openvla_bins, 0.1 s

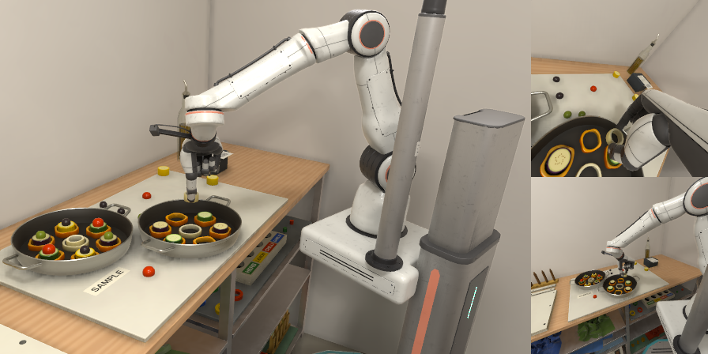R -204 38 1243, -10 93 36, -15 -37 92, 17, tips 21 39 176, 21 93 178, 9 63 89, -15 61 80, -31 60 72. Base. Camera 599, 8 -93 -35

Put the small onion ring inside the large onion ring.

130 138 114 129 129 128 4 128 128 128 128 128 128 128 128 128 128 128 128 128 128 128 128 128 128
